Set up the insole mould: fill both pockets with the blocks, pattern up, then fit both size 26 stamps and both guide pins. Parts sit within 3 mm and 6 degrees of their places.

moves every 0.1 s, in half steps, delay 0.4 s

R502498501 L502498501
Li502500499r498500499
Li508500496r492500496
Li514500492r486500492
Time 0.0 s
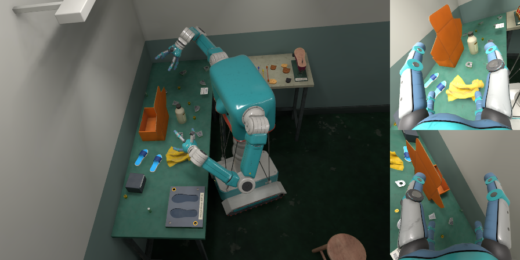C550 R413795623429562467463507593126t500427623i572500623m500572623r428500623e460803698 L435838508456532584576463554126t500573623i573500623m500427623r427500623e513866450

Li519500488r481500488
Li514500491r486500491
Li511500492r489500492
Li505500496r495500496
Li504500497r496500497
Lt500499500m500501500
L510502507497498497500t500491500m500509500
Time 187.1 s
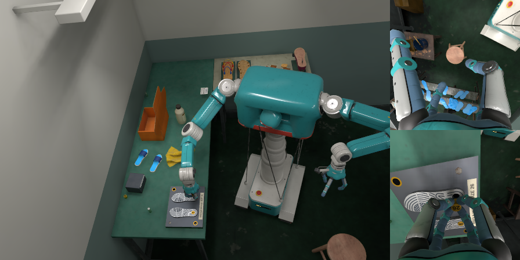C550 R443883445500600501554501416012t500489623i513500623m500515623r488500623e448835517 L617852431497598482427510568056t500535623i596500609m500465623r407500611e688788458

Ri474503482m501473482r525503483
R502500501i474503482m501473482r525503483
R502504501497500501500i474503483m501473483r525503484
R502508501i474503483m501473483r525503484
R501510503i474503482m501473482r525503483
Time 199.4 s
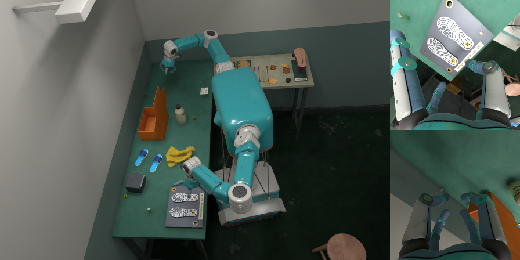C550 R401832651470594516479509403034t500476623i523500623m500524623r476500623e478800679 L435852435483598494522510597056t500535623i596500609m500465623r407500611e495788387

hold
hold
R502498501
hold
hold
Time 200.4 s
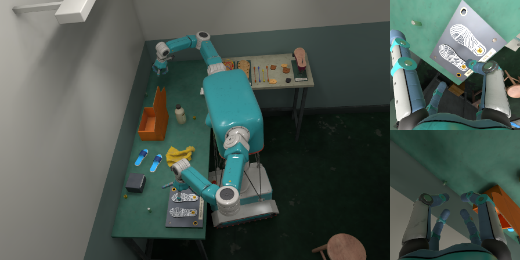C550 R393832648469594515481509402034t500476623i523500623m500524623r476500623e468800677 L432852433483598493520510597056t500535623i596500609m500465623r407500611e492788387

R510494507 Lt500532499i480500512m500468499r516500509
R503498503500502500500 L497498503500502500500i485500508m500475497r514500507
Lt500512497r508500503
L503498499500500500500i496500502
R501496498500498500500 L507496499
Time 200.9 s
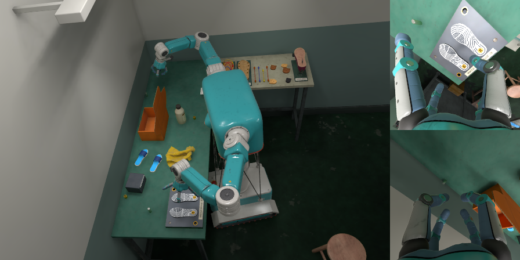C550 R393832648469594515481509402034t500476623i523500623m500524623r476500623e468800677 L432852433483598493519510598095t500555627i585500617m500446627r417500618e492788386

Lt500498499i496500500m500502499r502500500
R497498497 L486504496500496500500t500489500i488500500m500511500r511500500
R499498497 L467512496502492501500t500488500i488500500m500511500r512500500
L443520496502488505500t500489500i489500500m500511500r511500500
L423526495501482512500t500493500i489500500m500510500r511500500
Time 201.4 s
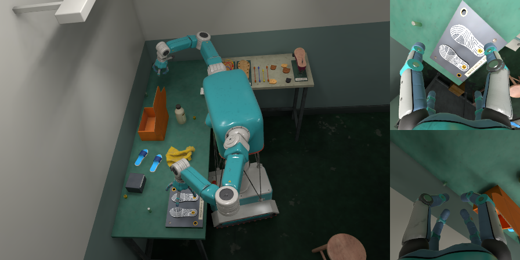C550 R393832648469594515481509402034t500476623i523500623m500524623r476500623e469800677 L432852433483598493521510597126t500572623i572500623m500428624r428500623e492788387

L410530494501476516500t500495500i489500500m500510500r511500500
L407532492502472519500t500496500i489500500m500510500r511500500
L405532492507470508500t500495500i489500500m500510500r511500500
L405534492513470491500t500493500i489500500m500510500r511500500
L407536492514472478500t500492500i488500500m500511500r512500500
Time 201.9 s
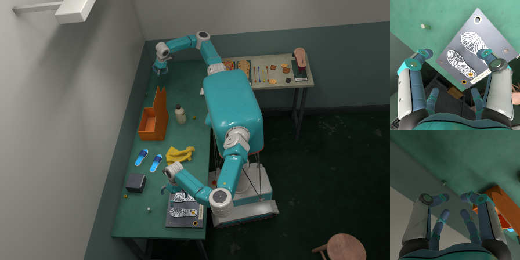C550 R393832648469594515481509402034t500476623i523500623m500524623r476500623e468799677 L417857432479597492508510599100t500557624i556500623m500444624r444500623e480796389

L413538493513474473500t500491500i488500500m500511500r512500500
L426540493511478476500t500491500i495500500m500511500r505500500
L442542493508482482500t500491500i494500500m500506500r506500500
L459538494505488489500t500489500m500505500
L479530497500492496500t500494499i488500497m500511497r512500497
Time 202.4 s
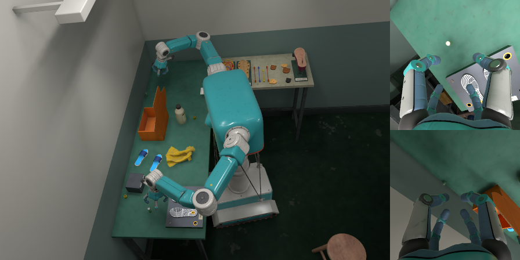C550 R393832648469594515481509402034t500476623i523500623m500524623r476500623e468800677 L391868430487599496481502598076t500548624i540500624m500458624r461500624e459808400

L493520497t500496500i499500500m500502500r501500500
L499508497499498502500t500494498i494500498m500507498r506500498
Lt500498500i504500501m500496501r496500501
Lm500497500
hold
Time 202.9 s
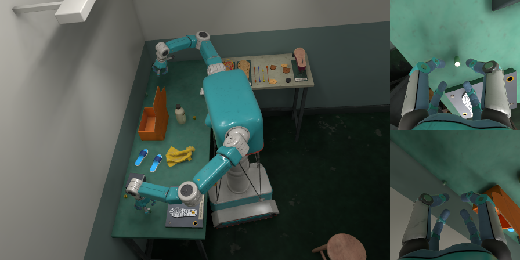C550 R393832648469594515481509402034t500476623i523500623m500524623r476500623e468799677 L380878429500600500469500595050t500534623i529500622m500471623r471500622e449814411

hold
hold
L503516508501500498500t500495500i495500500m500505500r505500500
L507534514t500488500i488500500m500511500r512500500
L506542511t500488500i488500500m500511500r512500500
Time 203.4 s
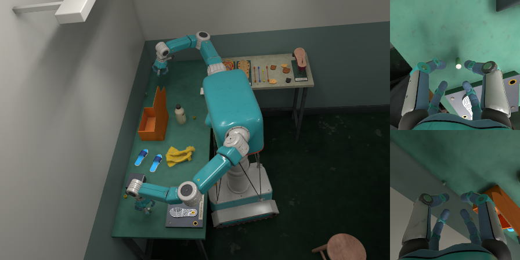C550 R393832648469594515481509402034t500476623i523500623m500524623r476500623e468799677 L379879429500600500469500595050t500532623i532500623m500468623r468500623e449814411

L503536503t500488500i488500500m500512500r512500500
L502526501t500488500i487500500m500512500r513500500
L500512500t500490500i489500500m500512500r511500500
L500504500t500492496i488500494m500512495r512500494
Lt500482489i474500482m500525483r526500482
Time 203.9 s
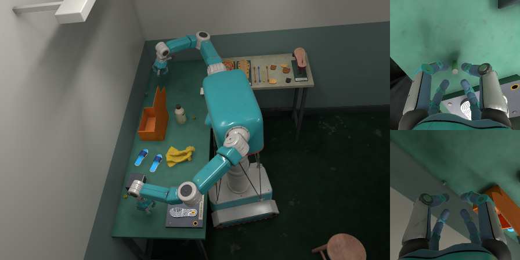C550 R393832648469594515481509402034t500476623i523500623m500524623r476500623e468799677 L380886431500600500469500595030t500521623i522500623m500477623r478500623e448818412

Lt500475480i465500469m500535470r535500469
Lt500475481i465500469m500535470r535500470
Lt500475481i464500468m500536469r535500469
Lt500475481i464500467m500536468
Li463500467
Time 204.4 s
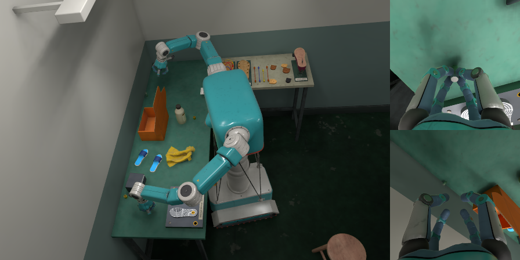C550 R393832648469594515481509402034t500476623i523500623m500524623r476500623e468799677 L380890431500600500469500595009t500510622i511500622m500488622r489500622e448819413

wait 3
L503486499
L505474498500498500500
L518454495499484502500
L534442489499468506500
L555450481499454517500
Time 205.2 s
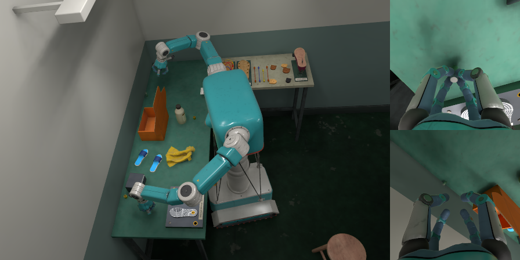C550 R393832648469594515481509402034t500476623i523500623m500524623r476500623e468799677 L380889431500600500469500595008t500509621i511500622m500488622r490500621e448819413

L570468477496446527500
L574480477497444531500
L571488480500442533500m501536467
L571492480504440530500
L571494480509438524500e575478466
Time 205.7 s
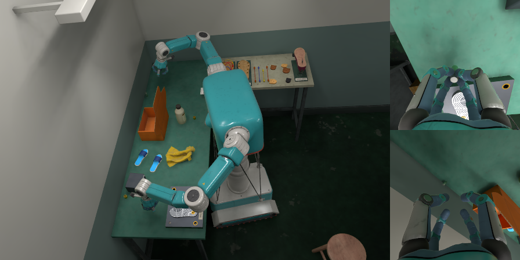C550 R393832648470594515481509402034t500476623i523500623m500524623r476500623e468799677 L391878427489599496440496580008t500509621i511500622m500488622r490500621e462812399

L569496479512436517500
L569498479516436509500
L567498478519436502500
L566498475520436494500
L565496477522438486500
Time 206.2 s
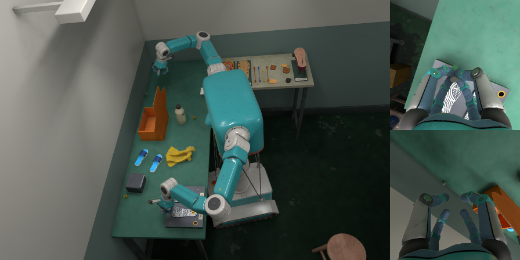C550 R393832648469594515481509402034t500476623i523500623m500524623r476500623e468799677 L409876421469594487410475535008t500509621i511500622m500488622r490500621e484807388

L565498477523440480500
L566500475524444476500
L569504474522446475500
L564510475515452481500m501536466r534500470
L556516479509462489500
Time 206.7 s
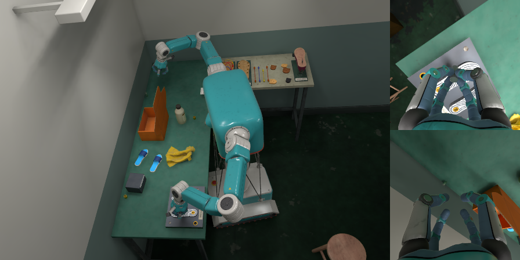C550 R393832648469594515481509402034t500476623i523500623m500524623r476500623e468799677 L428876414484598490405481474008t500509621i511500622m500488622r490500621e496800385

L539520487505474494500
L520520494501484498500
L508512497
L503504499500498500500
hold
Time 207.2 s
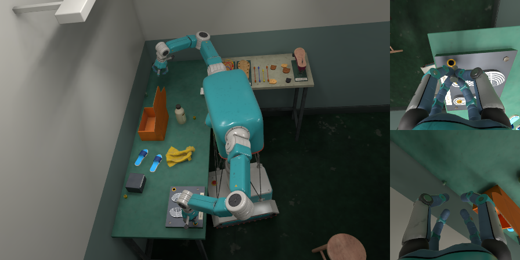C550 R393832648469594515481509402034t500476623i523500623m500524623r476500623e468799677 L444880409500600501422500437008t500509621i511500622m500488622r490500622e504795384

Lm501536466
Lm501536466
Lm501536466r534499471
Lm501536466r534499471
Lm501537466r534499471
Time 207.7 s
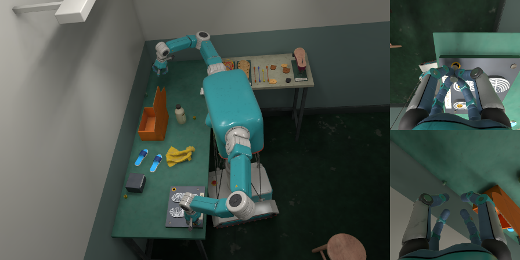C550 R393832648469594515481509402034t500476623i523500623m500524623r476500623e468799677 L445883408500600500425500434008t500509621i511500622m500488622r490500622e504795384

Lm501537466
Lm501537466r534499471
Lm501537466r534499471
L498500499498500499500i463499467m501537466r534499471
L496502498i463499467m502537466r534499471
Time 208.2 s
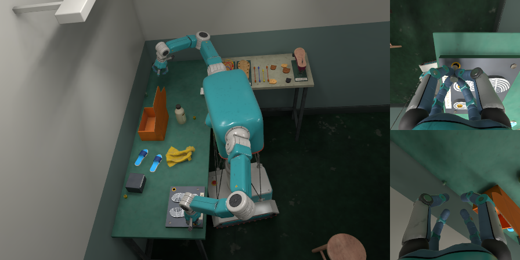C550 R393832648469594515481509402034t500476623i523500623m500524623r476500623e468799677 L445883408500600500425500434008t500509621i511500622m500488622r490500622e504795384

L498504499i463499467m502537466r534499471
L499506502i463499467m502537466r534499471
L500508504i463499467m502537466r534499471
L500508504i463499467m502537466r534499471
L501508503i463499467m502537466r534499471
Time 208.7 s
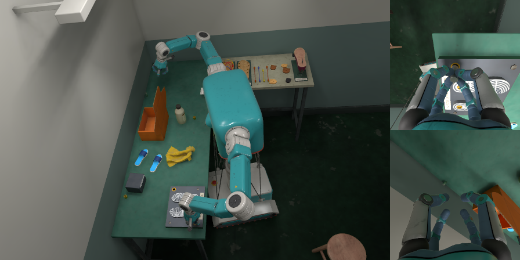C550 R393832648469594515481509402034t500476623i523500623m500524623r476500623e468799677 L444883408501600500425500434008t500509621i511500622m500488622r490500622e504796384

L502508501t501476482i463499467m502537466r534499471
L502512501501500498500t501476482i463499467m502537466r534499471
L502514501m502537465r534499471
Lm502537465r534499471
Lt501476482i463499467m502537466
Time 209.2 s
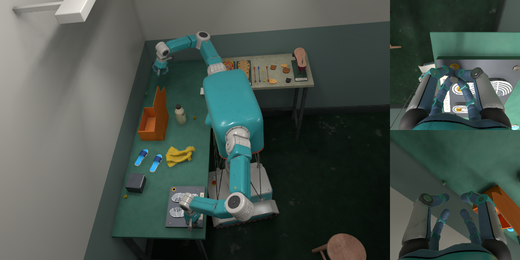C550 R393832648469594515481509402034t500476623i523500623m500524623r476500623e468799677 L444885409500600499425500434008t500509621i511500622m500488622r490500622e503798384

Lt501476482i463499467m502536466r534499472
Lt501476482i463499467m502537466r534499472
Lt501476482i463499467m502537466r533499472
L502516501t501476482i463499467m502537466r533499472
L502520501t501476482i463499467m502537466r533499472
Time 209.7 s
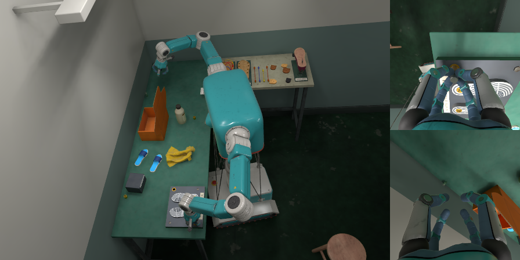C550 R393832648469594515481509402034t500476623i523500623m500524623r476500623e468799677 L444886409501600499425500434008t500509621i511500622m500488622r490500622e503799384

L502520501t501476482i463499467m502536466r533499472
Lt501476482i463499467m502536466r533499472
Lt501476482i463499467m502536466r533499472
Lt501476482i463499467m502536466r533499472
Lt501476482i463499467m502536466r533499472
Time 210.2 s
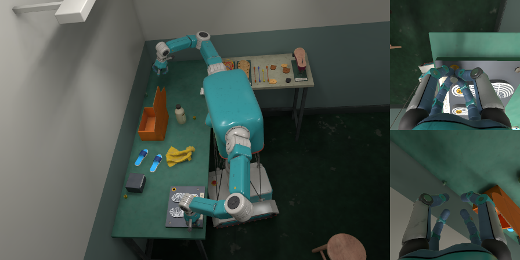C550 R393832648469594515481509402034t500476623i523500623m500524623r476500623e468799677 L444887409501600499425500434008t500509621i511500622m500488622r490500622e502799384

L502516501t501476482i463499467m502536466r533499472
L502522501t501476482i463499467m502536466r533499472
L502524501t501476482i463499467m502536466r533499472
L502524501t501476482i463499467m502536466r533499472
L502526501t501476482i463499467m502536466r533499472
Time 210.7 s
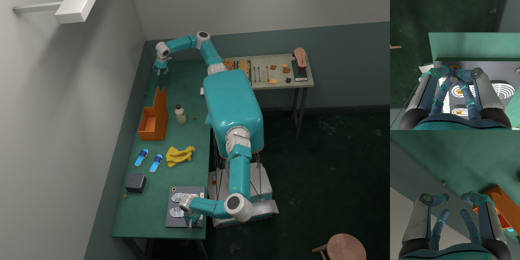C550 R393832648469594515481509402034t500476623i523500623m500524623r476500623e468799677 L444887409501600499425500434008t500510621i511500622m500488621r490500622e502800384

L502526501t501476482i463499467m502536466r533499472e491510500
Lt500475481m500536469r535500468
L501524503
hold
hold
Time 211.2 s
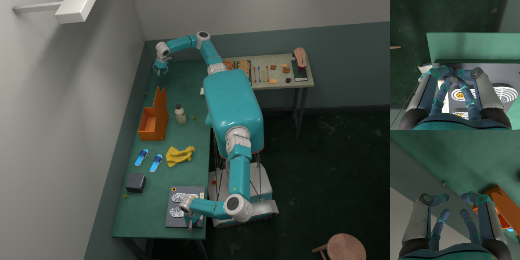C550 R393832648469594515481509402034t500476623i523500623m500524623r476500623e468799677 L444889409501600499425500434007t500509621i511500622m500488621r490500621e501801384

R482512505502494501500 L502512501500500500500t500486492i478500487m500521487r520500487
R466528513504488502500 L502502501t500499500i499500500m500501500r501500500
R448544522505478503500 L502500501t500501500i501500500m500499500r499500500
R438558529507468503500 Lt500502500i502500500m500498500r498500500
R432566533510460507500 Lt500503499i503500499m500498499r497500499
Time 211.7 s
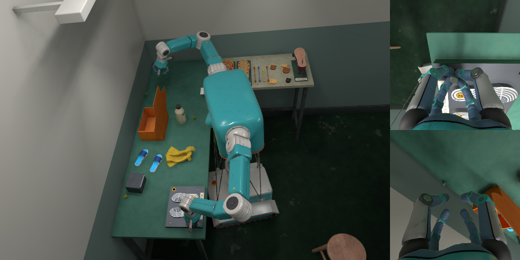C550 R392833649469594515483510402034t500476623i523500623m500524623r476500623e468800677 L444889409501600499425500434008t500510621i511500622m500488622r490500621e501800384

R431568534512454508500 L502500501t500507500i506500500m500494500r493500500
R433570535515452507500 L502488501t500508501i507500500m500493501r492500501
R436574534516450508500 L502470501m500495501
R440580530516452509500 L499438502498500504500i503500501
R448584527516456509500 L498406508497500507500
